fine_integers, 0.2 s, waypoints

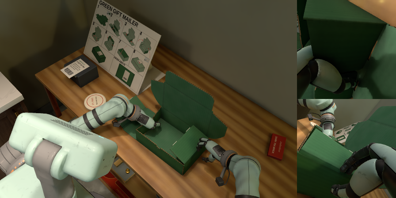R 529 -80 907, -1 48 -88, 32 83 45, 27, tips 13 15 104, 17 52 103, 3 58 103. L 549 163 836, 59 1 -81, -7 100 -4, 0, tips 10 -30 104, 17 -39 104, 2 -40 103. Base. Camera -9 -312 1865, 48 44 -76, 66 -75 -1
52881,-7980,90695,-4851,-29221,-7475,2743,1263,1520,10433,1717,5225,10332,328,5821,10343,54932,16253,83607,-1028,25069,-260,0,1016,-3016,10419,1673,-3921,10446,200,-4012,10333,0,0,0

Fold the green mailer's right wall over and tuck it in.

53163,-5622,89128,-2836,-30810,-4476,3702,1274,1549,10428,1817,6625,10532,320,6350,10534,54973,16203,82701,-999,25142,-292,0,1654,-5996,8977,1592,-2177,9510,435,-3346,9961,0,11,5
